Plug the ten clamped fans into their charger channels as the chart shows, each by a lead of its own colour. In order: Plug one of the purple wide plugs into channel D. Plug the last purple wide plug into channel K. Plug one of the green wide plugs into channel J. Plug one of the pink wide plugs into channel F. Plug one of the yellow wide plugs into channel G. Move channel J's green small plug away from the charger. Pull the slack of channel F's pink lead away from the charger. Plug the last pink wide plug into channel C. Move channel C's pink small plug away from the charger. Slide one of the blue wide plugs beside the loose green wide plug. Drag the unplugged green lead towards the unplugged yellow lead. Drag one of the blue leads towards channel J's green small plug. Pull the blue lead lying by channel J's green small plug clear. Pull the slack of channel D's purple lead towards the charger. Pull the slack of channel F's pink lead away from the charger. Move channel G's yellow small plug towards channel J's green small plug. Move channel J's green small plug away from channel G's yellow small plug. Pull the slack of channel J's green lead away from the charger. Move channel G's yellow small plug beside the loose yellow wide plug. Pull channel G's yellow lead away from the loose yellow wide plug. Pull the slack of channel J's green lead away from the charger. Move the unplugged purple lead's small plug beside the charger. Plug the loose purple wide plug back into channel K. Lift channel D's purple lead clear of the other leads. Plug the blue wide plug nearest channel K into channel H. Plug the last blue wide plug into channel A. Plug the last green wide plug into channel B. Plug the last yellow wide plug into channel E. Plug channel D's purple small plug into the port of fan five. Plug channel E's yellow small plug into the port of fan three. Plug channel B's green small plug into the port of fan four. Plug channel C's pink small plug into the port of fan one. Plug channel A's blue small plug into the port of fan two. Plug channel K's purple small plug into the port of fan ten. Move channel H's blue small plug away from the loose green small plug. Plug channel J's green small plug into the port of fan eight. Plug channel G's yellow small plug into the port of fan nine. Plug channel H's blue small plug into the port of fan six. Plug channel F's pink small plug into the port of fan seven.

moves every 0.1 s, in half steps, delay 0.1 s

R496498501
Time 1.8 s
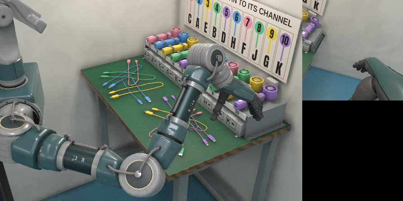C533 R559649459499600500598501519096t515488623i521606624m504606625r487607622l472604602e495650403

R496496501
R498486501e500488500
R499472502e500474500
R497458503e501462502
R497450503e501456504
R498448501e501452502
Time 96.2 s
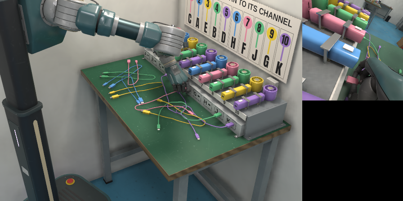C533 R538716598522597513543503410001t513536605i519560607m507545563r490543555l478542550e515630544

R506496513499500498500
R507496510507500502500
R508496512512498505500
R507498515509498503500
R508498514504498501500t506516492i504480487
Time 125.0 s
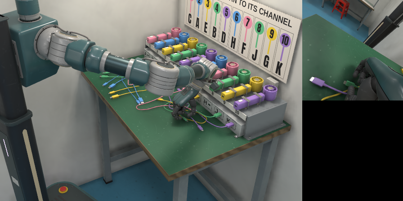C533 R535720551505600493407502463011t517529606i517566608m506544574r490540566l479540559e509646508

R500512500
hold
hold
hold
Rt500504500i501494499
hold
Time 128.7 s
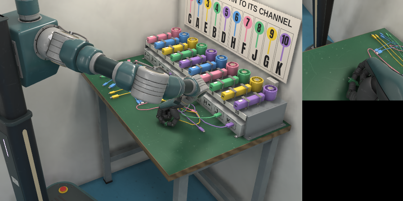C533 R517723544494598483419505558000t518538605i519553608m506545562r490543556l478542551e499638484

Ri500501500
Rt500499499
Rt500499499i500502499
Rt500498499i500502499
Rt500492501i499511499m500499504r500498504l500498502
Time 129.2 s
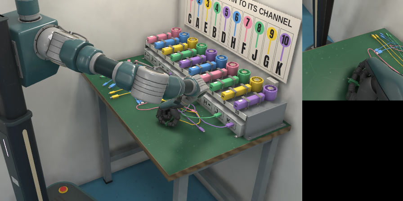C533 R517723544494598483419505558000t518535605i519555608m506545562r490543556l478542551e499638484

Rt499491502m500499506l501497503
Rt499494501i499507500m500501507r500498507l500498505
Rt499500500m500500506
R496488501t500502500m500500505l500500503
R497470503500498500500m500499504r500500502
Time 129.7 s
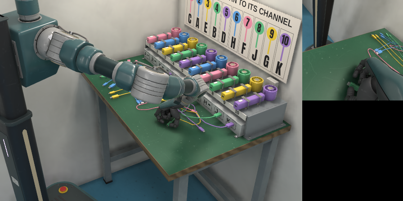C533 R517723544494598483419505558014t517527606i518566607m506544570r490541563l478539556e499638484

R497446509500488500500r500500502l501500502
R493428517500474500500r500500502
R492436523500458500500l500500502
R492464521500444500500
R493488519498438501500l500500501e527514546
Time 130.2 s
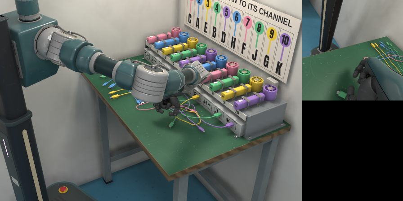C533 R516712546496598483412505548011t518528606i518566607m506543574r490541565l479539558e499637484

R493496517498436501500
R493496517498436501500
R492500515498436501500
R494498514500436500500
R491498513500436500500
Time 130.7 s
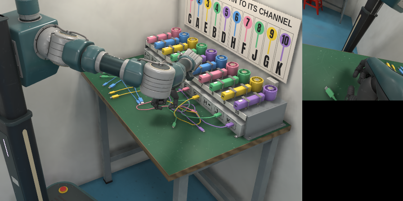C533 R515709551506598483401504488011t518528606i518566607m506543574r490541566l479539560e505641496

R491498513498436501500
R492498515498436501500
R495498512498450501500
R496498507500474500500
hold
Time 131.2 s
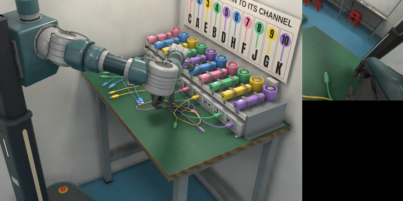C533 R514709555513598488421503439011t518528606i518566607m506543574r490541566l479539560e508643504

hold
R507500502500474500500
R518500505498448501500
R523500506498434501500e508488519
R523502506498432501500e507482515
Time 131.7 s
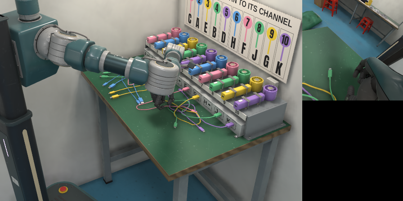C533 R516709556514599491431503428011t518528606i518566607m506543574r490541566l479539560e508644506

R525500505500432500500e504484505
R525500505500432500500
R524502503498434501500
R525502505498434501500
R525500505498434501500
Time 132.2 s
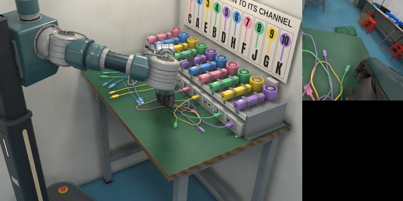C533 R523709558516599499484502401011t518528606i518566607m506543574r490541566l479539560e509641507

R525500505500432500500
R525500505499432498500
R525500505499432498500
R525502505498434499500
R525502507498434501500
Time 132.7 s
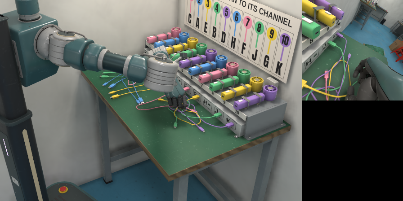C533 R530710559513599508548501412011t518528606i518566607m506543574r490541566l479539560e507639500

R525500507500432500500
R525500507499432498500
R525500505499432498500
R525502507499432498500
R527502506500434500500
